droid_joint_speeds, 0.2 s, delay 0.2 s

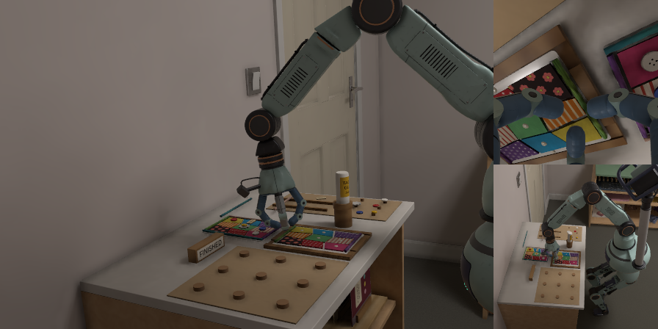R joints -8 28 100 1 51 75, 436 75 829, -16 2 -99, 37 -93 -8, 25, tips 0 -21 133, 18 10 133, -18 10 133. Torso joints 194. Base. Camera 51 1199 1253, 38 -90 -22, -93 -37 -7

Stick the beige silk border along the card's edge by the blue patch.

[0.39, -0.07, 0.01, 0.01, -0.16, -1.22, 0.82, 0.000, 0.000, 0.000, 0.000, 0.000, 0.000, 0.000, 0.000, 0.000, 0.000, 0.000, 0.000, 0.00]
